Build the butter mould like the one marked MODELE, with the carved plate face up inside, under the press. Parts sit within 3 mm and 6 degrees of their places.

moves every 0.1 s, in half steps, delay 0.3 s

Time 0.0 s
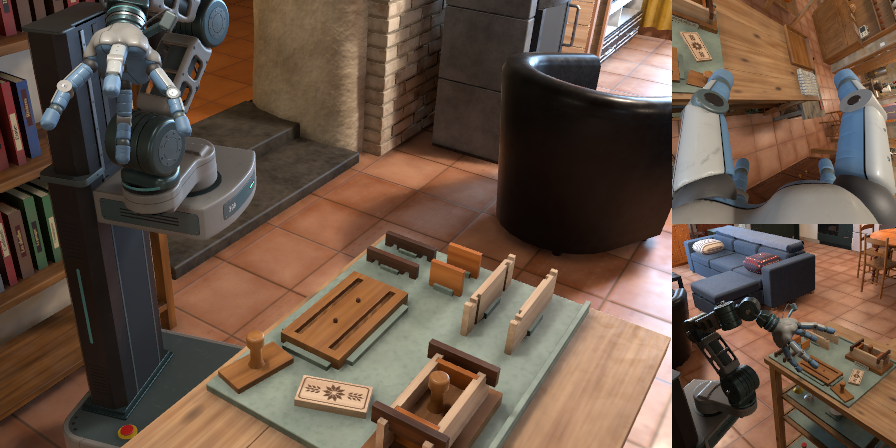C531 R426604494506559419402490486160t500407658i593500658m500593658r407500658e437598606

hold
B504500495
B516500482
B531499465
B544498450
R501500498 B553497440
R498500499 B557497437
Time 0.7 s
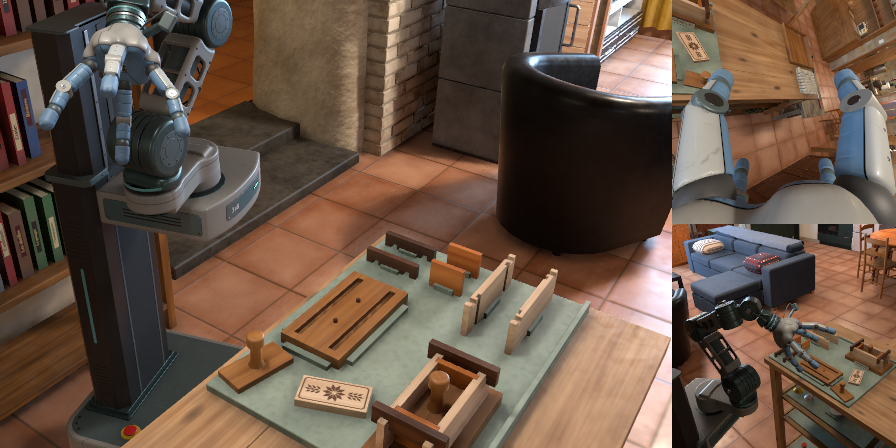C531 R426604492503558419401490489160t500407658i593500658m500593658r407500658e440598604

B556497438
B550497445
B540498455
B527499472
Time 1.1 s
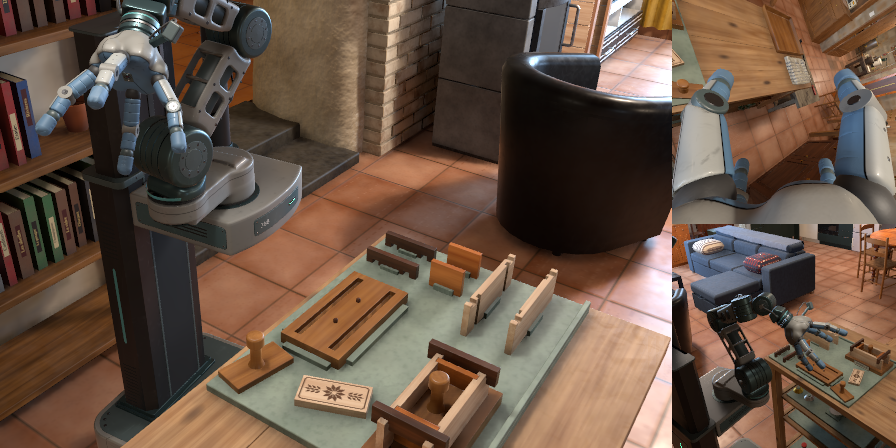C531 R426604483488558420401490507160t500407658i593500658m500593658r407500658e458598592

B513499489
R499500502
hold
hold
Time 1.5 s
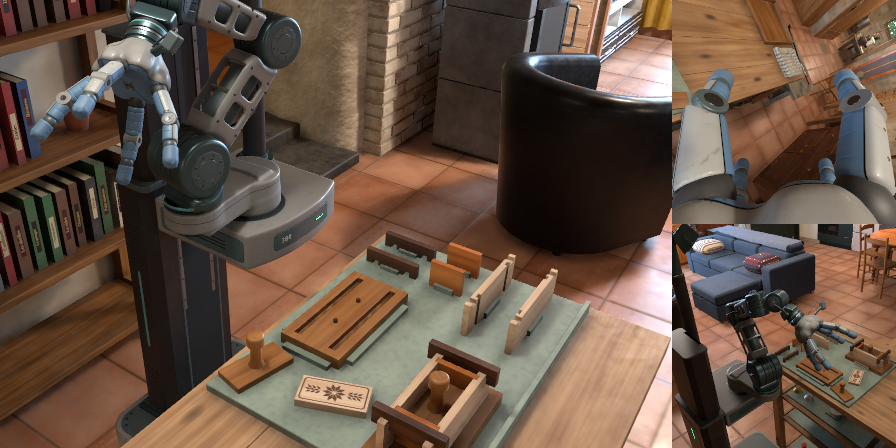C531 R426604476479559422402490519160t500407658i593500658m500593658r407500658e473598579

hold
hold
B500500500
Rt500496498i504500498m500504498r496500498
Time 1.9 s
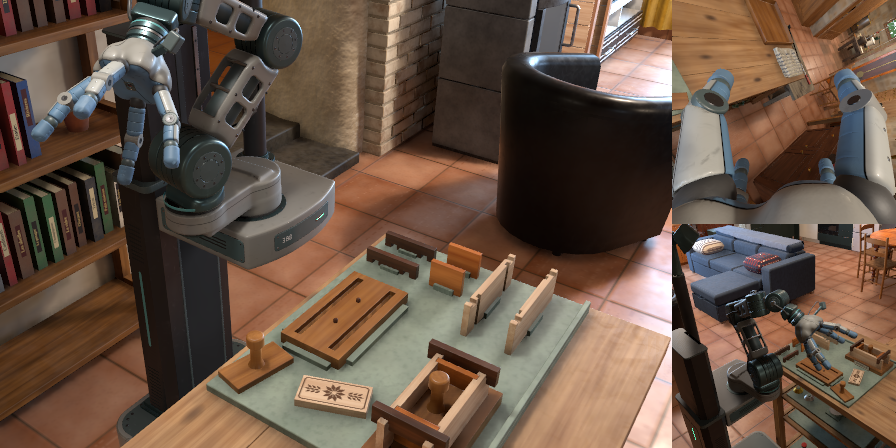C531 R426604476479559422402490519160t500407658i593500658m500593658r407500658e473598578

Rt500487493i513500493m500513493r487500493
Rt500478487i522500487m500522487r478500487
Rt500477484i524500484m500524484r476500484
Rt500484488i518500487m500518487r482500487
hold
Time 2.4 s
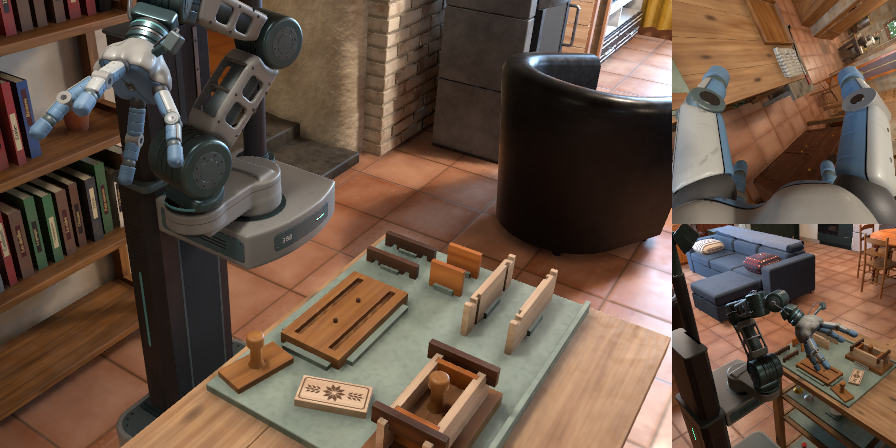C531 R426604476479559422402490519160t500399653i600500654m500600654r400500654e473598578

hold
hold
R520494492501498503500t500506503i495500503m500495503r505500503
R542494480501496503500t500513509i487500509m500487509r513500509
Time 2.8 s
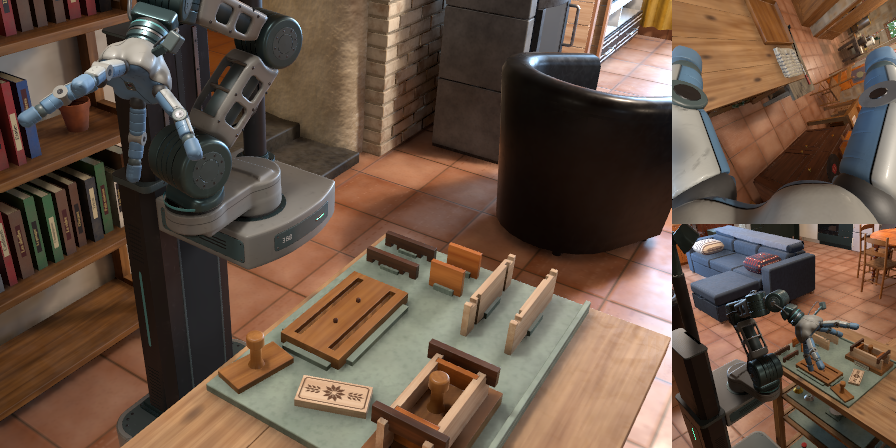C531 R426604476479559422402490519160t500379640i621500640m500621640r379500640e473598578

R568518468502494507500t500513508i487500508m500487508r513500508
R580546461505492510500t500512509i488500508m500488508r512500508
R588562457506488513500t500512508i491500506m500491506r509500506
R587568459508486515500t500501501i496500503m500496503r504500503
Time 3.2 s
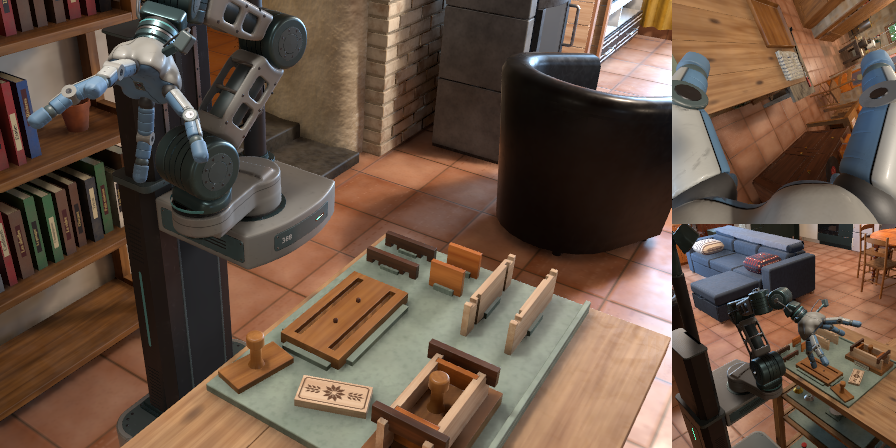C531 R432604473480559422402488517160t500388646i614500644m500614644r386500645e476597577

R582570462507486517500t500510504i481500508m500481508r519500508
R583572464507484517500t500504502i495500503m500495503r505500503
R583574464507484517500i497500502m500497502r503500502
R581574464509486518500t500498499i497500502m500497502r503500502
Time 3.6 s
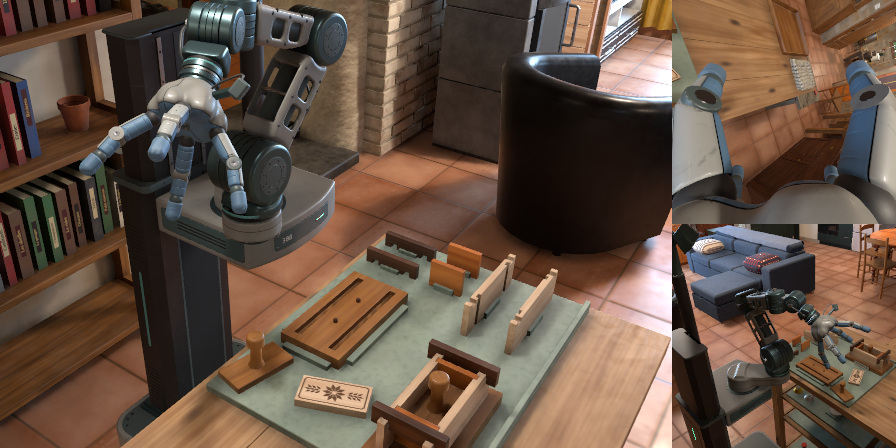C531 R449617465481561423403479507160t500398652i604500651m500604651r396500651e494595575

R585574461509484518500t500499500i500500501m500500501r500500501
R585572461506484519500
R583572460507484517500t500501501
R585572459507484517500
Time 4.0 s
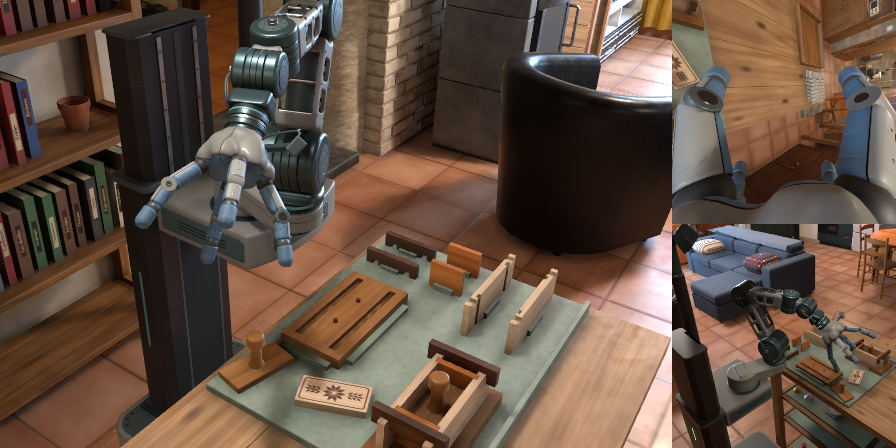C531 R466632457482563425406467495160t500402655i596500655m500596655r404500655e494585577

R583574458507484517500
R581576459507484517500
R575576464506486515500
R567574469504488512500
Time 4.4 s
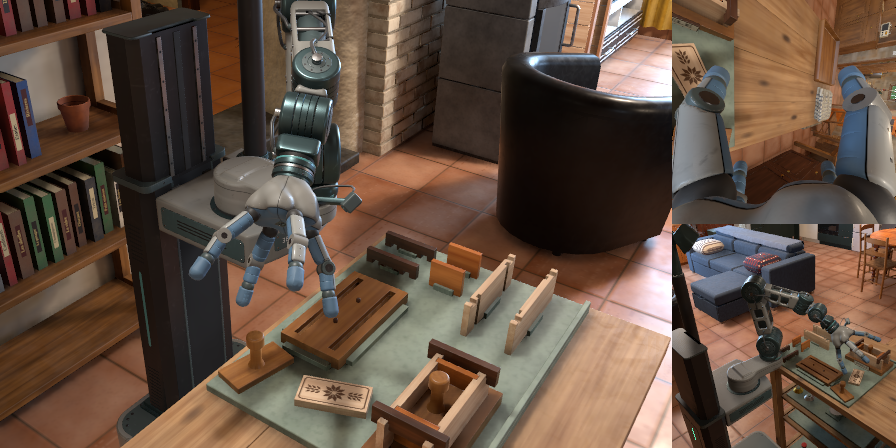C531 R481645450482565426411457484160t500402655i598500655m500598655r402500655e492579566

R550568476504492508500
R533560483503494505500
R518544491501496503500
R507532498
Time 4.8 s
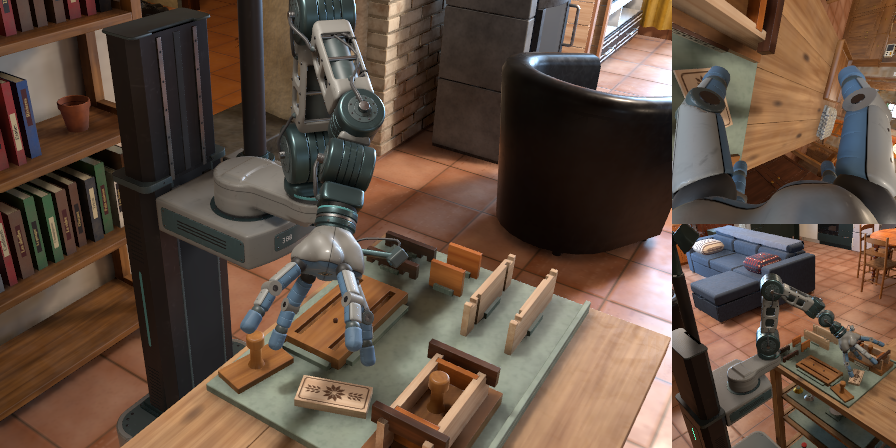C531 R498663442482566427419448473160t500403655i598500655m500598655r402500655e498578548

R502516501
hold
R500500500
hold
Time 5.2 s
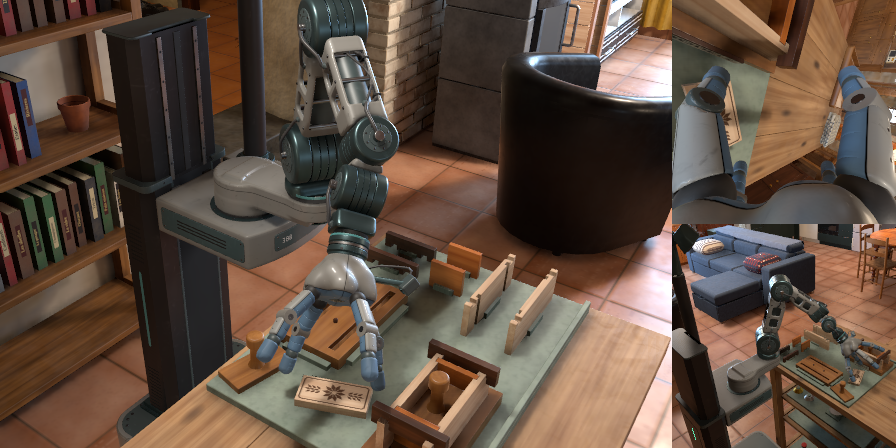C531 R502672440483567428420447470160t500403655i598500655m500598655r402500655e502581539

hold
R502504501
R506510502
R508518503
R506524500
R502528501
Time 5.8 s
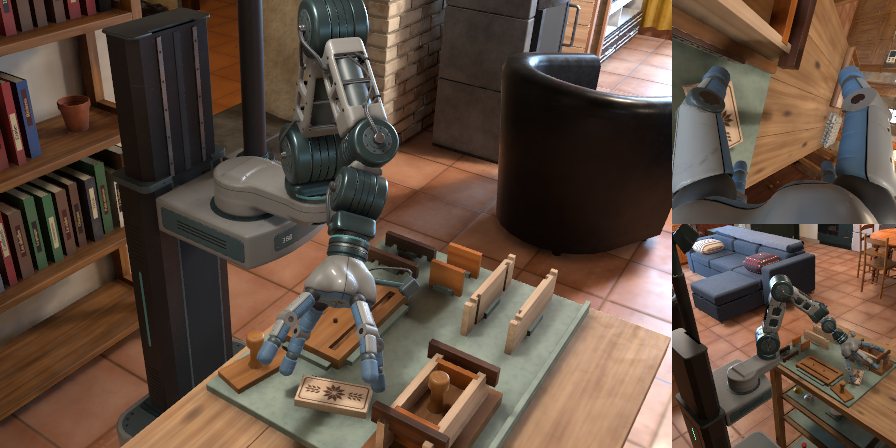C531 R502672440483567428420447470160t500403655i598500655m500598655r402500655e502581539

R500528500
R500522500
R498514499
R498508499
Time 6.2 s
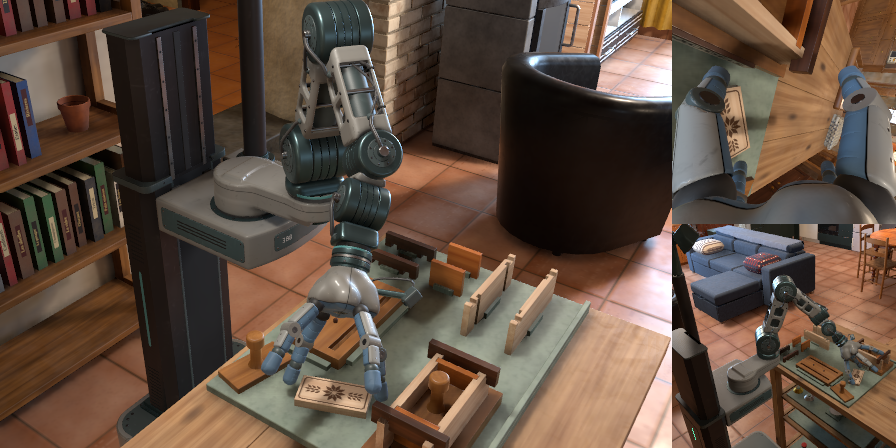C531 R503677441483567428420447470160t500403655i598500655m500598655r402500655e504582536

hold
R500500500
hold
hold
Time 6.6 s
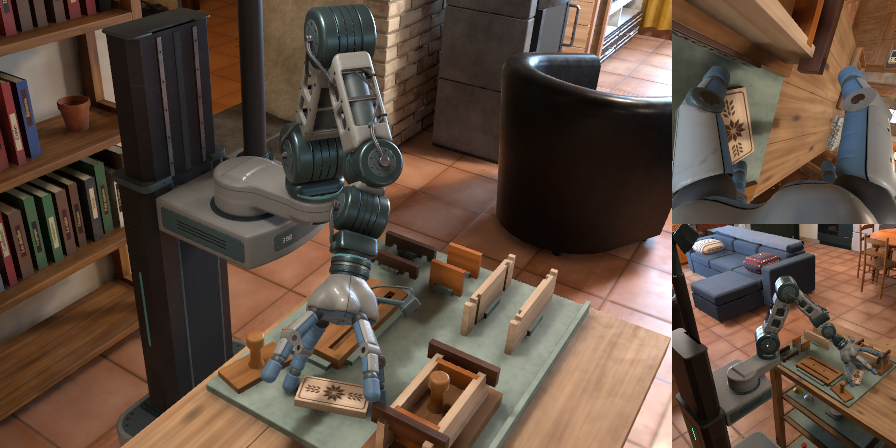C531 R503680441483567428420447470160t500403655i598500655m500598655r402500655e505583533

R501502503t500512502i487500502m500487502r513500502
R503504505
R502504507t500511501i490500501m500490501
R500502506t500501500i494500500m500494500r500500501
Rt500499501i495500500m500495500r499500501
Rt500505502i495500502m500495502r508500503
R500502500t500510502i491500503m500491503r516500503
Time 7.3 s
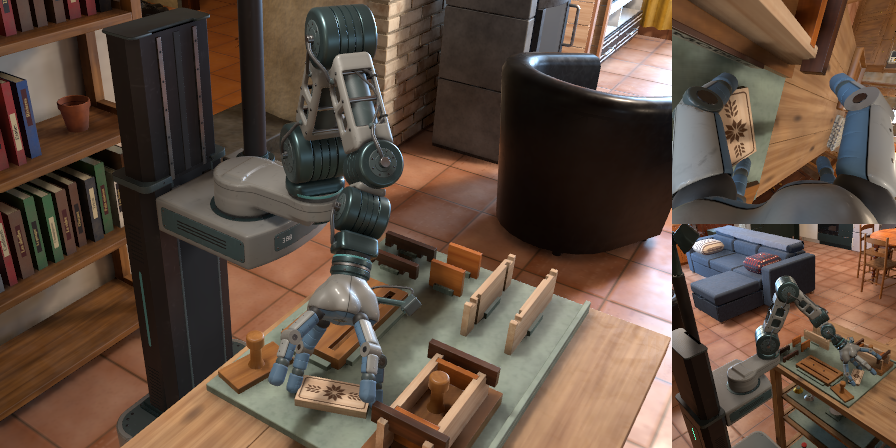C531 R503681441483567428420447470154t500413657i586500657m500586657r412500657e505583533

Rt500514502i486500503m500486503r520500503
Rr519500503
R500496500500498500500
R501484503500496500500
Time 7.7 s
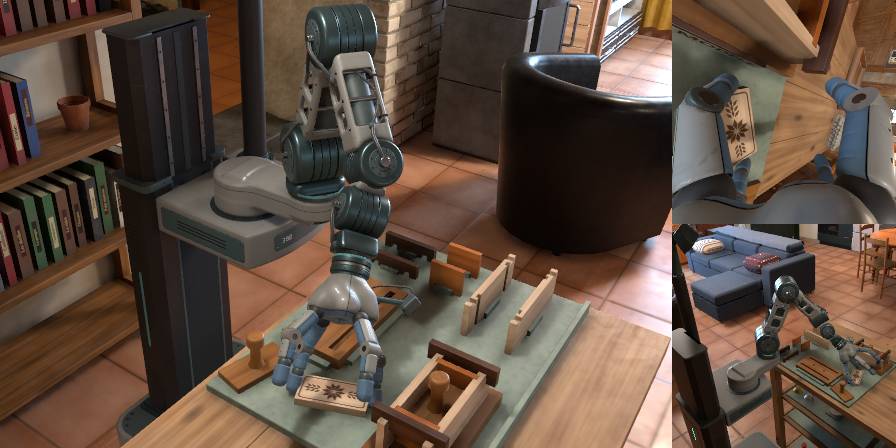C531 R503681442483567428420447470147t500414658i580500659m500580659r412500658e505583534

R501472504500494500500
R504464518503482499500
R508464534503472499500
R511466550500464500500
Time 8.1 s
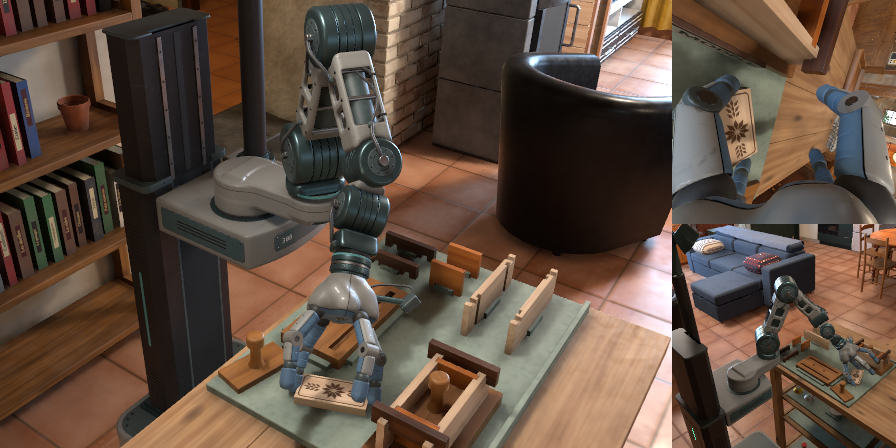C531 R503680442484567427421447469134t500415657i568500661m500568661r412500657e505583535

R515472558500462500500e469488582
R518480561502462501500e488494582
R519484563502464501500e510498577
R519486563503464499500e522500566
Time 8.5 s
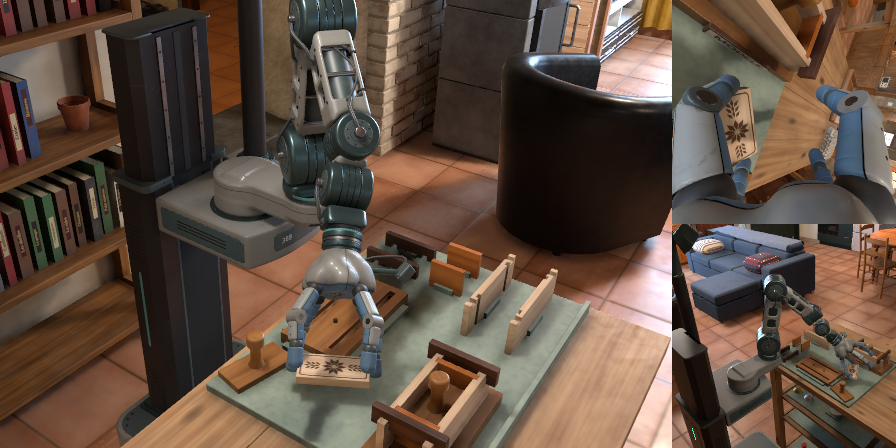C531 R505673448497567426427447456134t500415657i568500661m500568661r412500657e497578546

R517486564503462499500e524500554
R517488564502462501500e520500542
R519490565502462501500
R520492566502462501500
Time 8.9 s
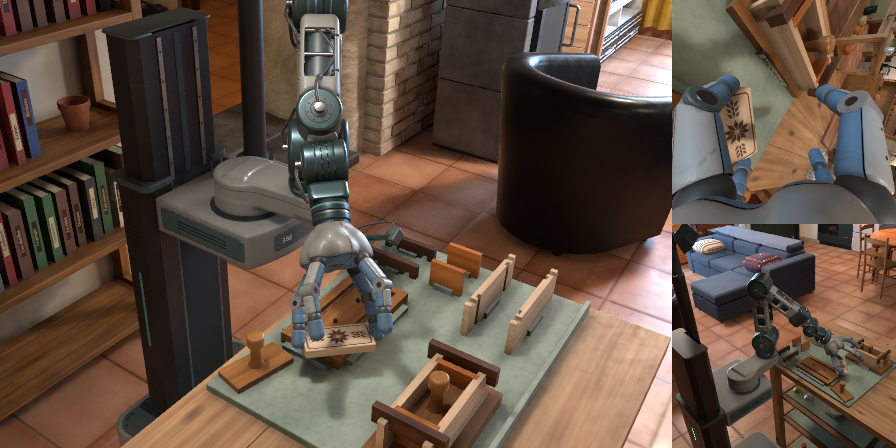C531 R509669461516568428442448438134t500415657i568500661m500568661r412500657e498578562

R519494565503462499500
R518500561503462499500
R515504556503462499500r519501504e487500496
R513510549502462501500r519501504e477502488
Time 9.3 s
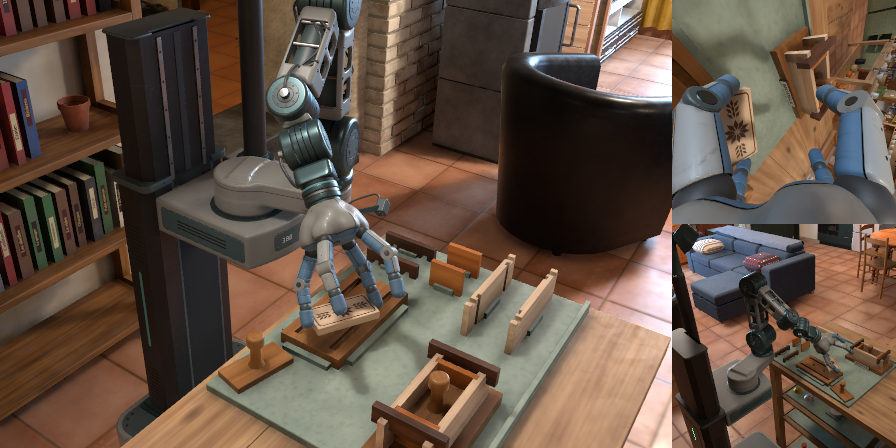C531 R513667475534569436461448424134t500415657i568500661m500568661r412500657e501578570

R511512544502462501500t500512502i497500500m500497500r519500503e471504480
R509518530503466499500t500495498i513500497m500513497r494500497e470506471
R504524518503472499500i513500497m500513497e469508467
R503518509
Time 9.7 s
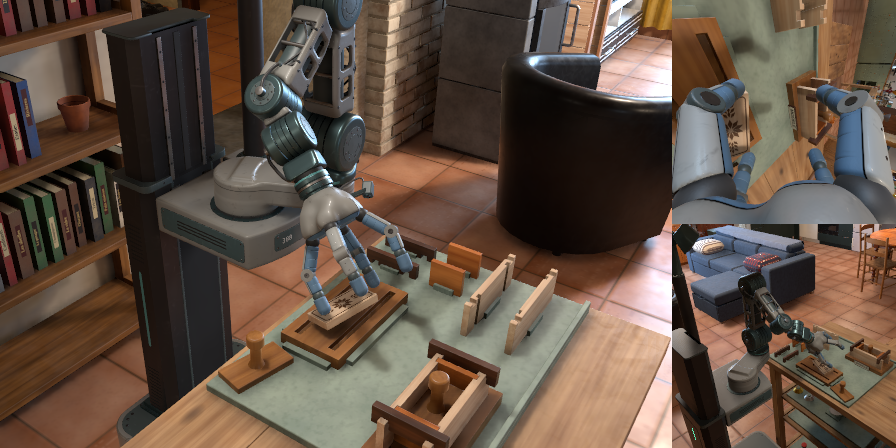C531 R517667487550569447483448416125t500424659i568500661m500568661r426500660e500578570

Rr495500499
R500502500500500500500
R498500499
hold
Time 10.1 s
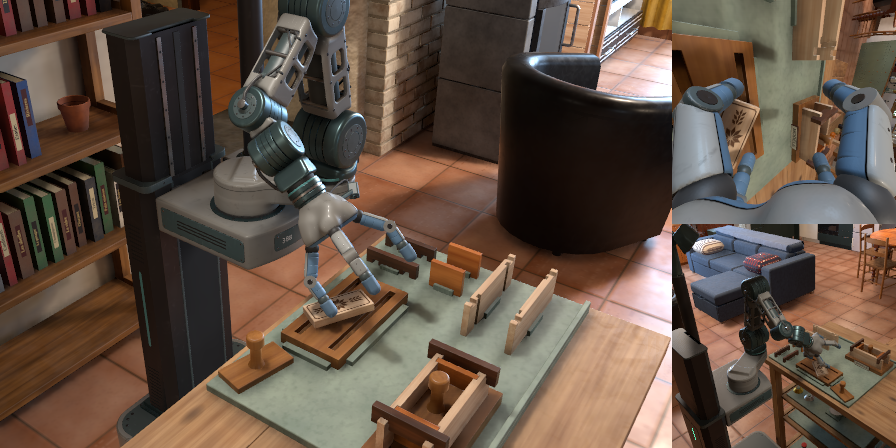C531 R519671492559569459499449414140t500420657i579500658m500579658r422500658e494579565

hold
R500488500499508497500t500493500i507500500m500507500r493500500
R498476499497518495500t500486499i517500498m500517498r483500498e513496538
R492464497496528492500t500486499e519496552
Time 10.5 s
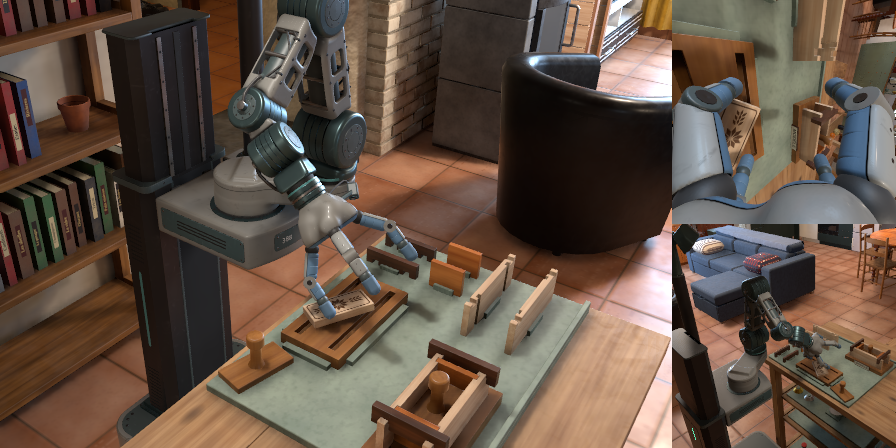C531 R519671492559569459499449414142t500419657i580500658m500580658r419500658e494579565

R487458496496532492500t500490498e522494556
R475462487496534492500i504500499e520496549
R468472481496534492500m500501499e513498536
R468490481497536491500e505500525
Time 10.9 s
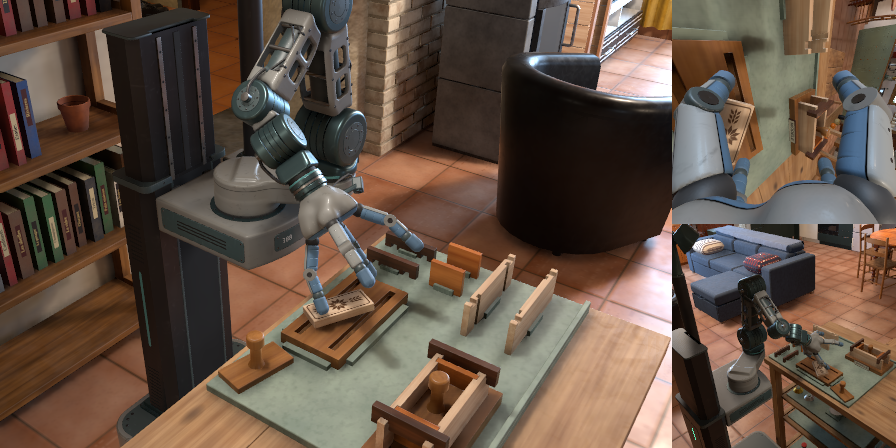C531 R518666492556567451488448415160t500407656i594500657m500594657r406500656e496579571

R475508486497534491500e498500518
R484522492496532492500e493500515
R492526497496526494500e492502512
R498524499497516497500e491502503
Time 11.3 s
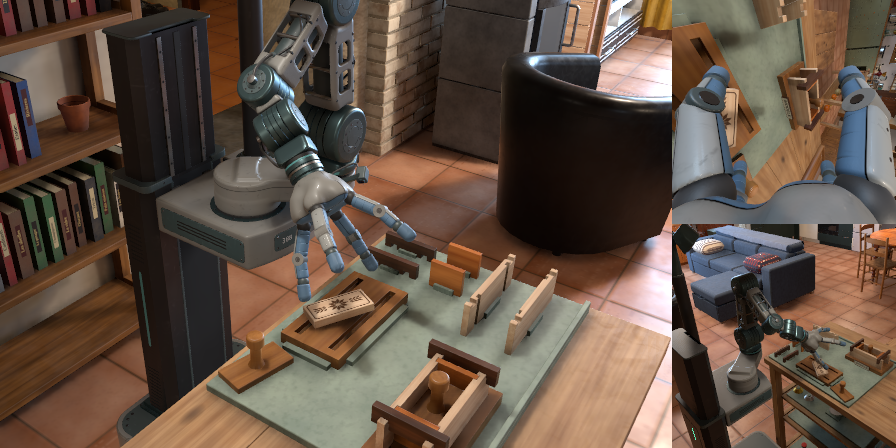C531 R512661488546562437464448423160t500402655i598500656m500597655r402500656e499578579

R500520500e491502497
R500512500e493502496
hold
hold
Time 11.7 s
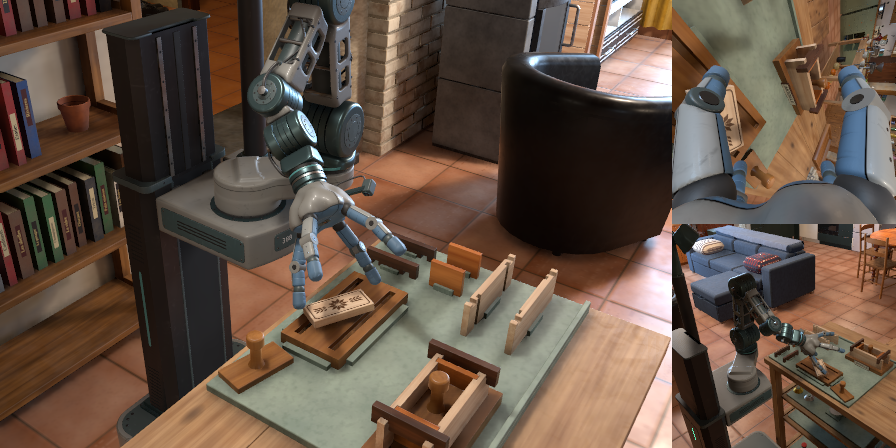C531 R510665487537559428449448432160t500402655i598500656m500597655r402500656e497578581

hold
hold
R500506500
R500512500
R500518500e485504493
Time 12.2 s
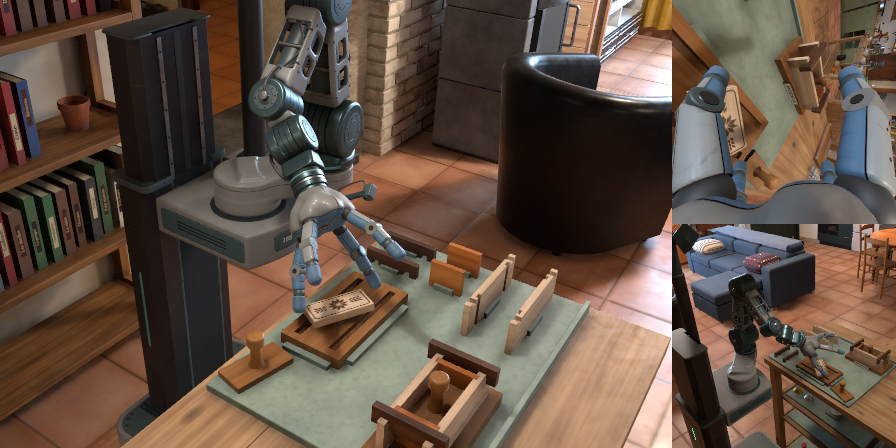C531 R510667487536559428448448432160t500402655i598500656m500597655r402500656e497579580

R499522502e482506492
R499520502e486506491
R500514500e490504492
R501508498
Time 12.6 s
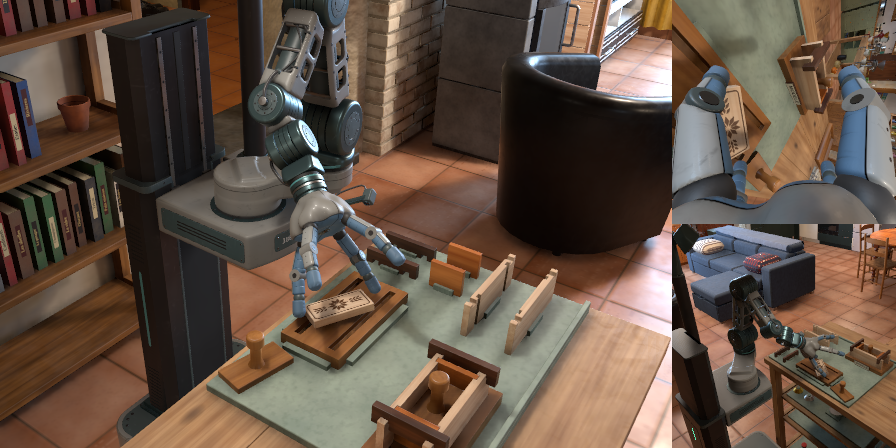C531 R510670487536559428448448432160t500402655i598500656m500597655r402500656e495579579

hold
hold
hold
hold
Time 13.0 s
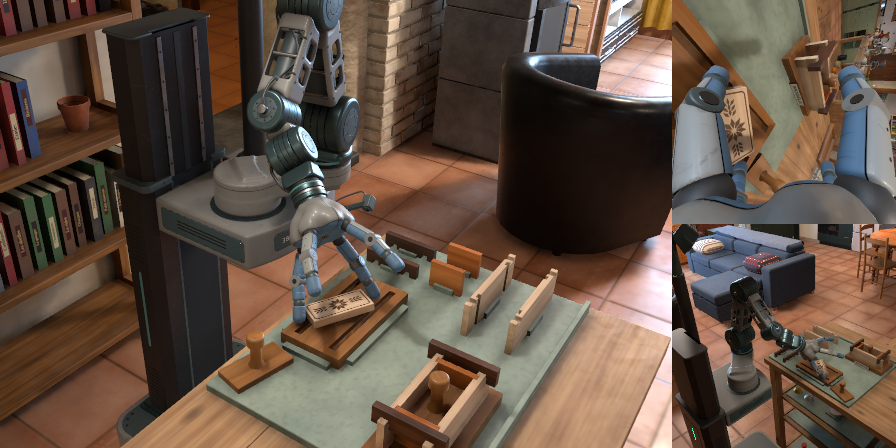C531 R509672487536559428448448432160t500402655i598500656m500597655r402500656e493580577

R499502504t500512502i485500502m500491502r515500502
R498506506
R498506506t500511502i490500501m500490502r510500501
R499504504t500501501i495500500m500493501r499500500
Ri496500500m500494501
